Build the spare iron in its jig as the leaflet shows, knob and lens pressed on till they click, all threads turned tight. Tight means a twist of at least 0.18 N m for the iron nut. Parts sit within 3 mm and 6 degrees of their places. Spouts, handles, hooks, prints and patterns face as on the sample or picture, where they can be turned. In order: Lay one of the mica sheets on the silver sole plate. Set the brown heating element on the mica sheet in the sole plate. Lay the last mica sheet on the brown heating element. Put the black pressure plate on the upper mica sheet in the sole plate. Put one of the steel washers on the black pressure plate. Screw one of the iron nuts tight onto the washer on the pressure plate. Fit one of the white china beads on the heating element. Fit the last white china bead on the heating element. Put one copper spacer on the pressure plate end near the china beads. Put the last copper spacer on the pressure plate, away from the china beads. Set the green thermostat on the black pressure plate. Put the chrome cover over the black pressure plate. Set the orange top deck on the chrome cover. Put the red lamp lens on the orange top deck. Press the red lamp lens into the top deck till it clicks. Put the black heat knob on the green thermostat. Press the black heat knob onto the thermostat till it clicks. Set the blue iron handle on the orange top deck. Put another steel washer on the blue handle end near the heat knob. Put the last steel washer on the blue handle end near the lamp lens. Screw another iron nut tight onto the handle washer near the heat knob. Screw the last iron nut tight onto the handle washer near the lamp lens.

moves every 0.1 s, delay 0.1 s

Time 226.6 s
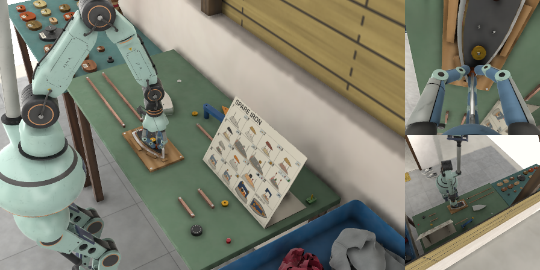C540 R458799599499600500596501527012t500486646i512506646m487507646e422658589

Rt500495500i504503500m496502500
hold
Ri503502500
Ri502501500m499501500
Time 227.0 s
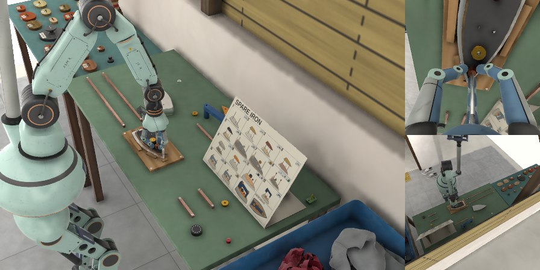C540 R458799599499600500596501527021t500481646i516509646m484509646e422658589

Rm499501500
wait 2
R500495500
R500489500
R500481500
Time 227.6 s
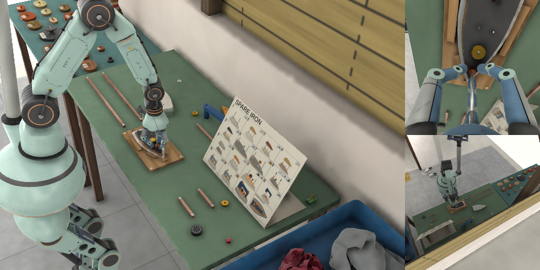C540 R458798599499600500596501527023t500480646i517510646m483509646e421658589

R500473500
R500464500
R500459500
R500458500
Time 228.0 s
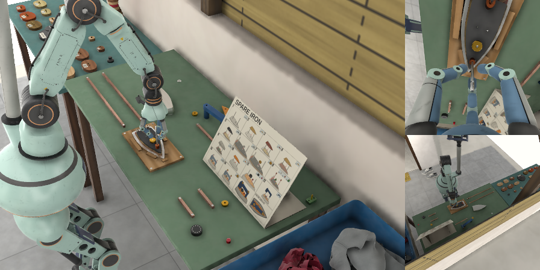C540 R458784599500600500596500527023t500480646i517510646m483509646e412652586

R500463500500501500500
R500472500
R501484500
R501493500
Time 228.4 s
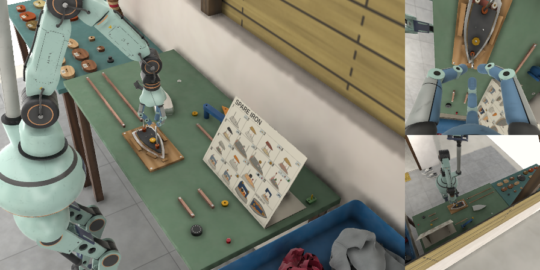C540 R457770599500600500597500526023t500480646i517510646m483509646e400645582

R500498500
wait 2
B500499500
B502496500
B504492500
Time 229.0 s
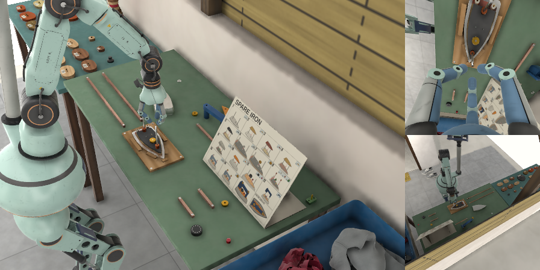C540 R458769599500600500597500526023t500480646i517510646m483509646e399645582

B505487500
B507483500
B509479500
B510475500
